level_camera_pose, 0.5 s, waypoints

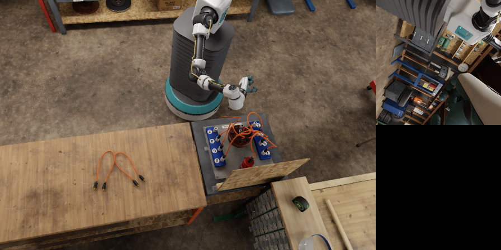R 527 1315 958, 92 20 34, -34 -3 94, 16, tips 17 25 106, 17 69 108, 7 43 74, -10 40 66, -21 39 59. Base. Camera 2387, 9 89 45, 100 -10 0
R632829489592520534466497594016t500500500i500500500m500500500r500500500l500500500 B500500500

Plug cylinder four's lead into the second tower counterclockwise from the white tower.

R629854490579562504493502600017i500501500r500500499
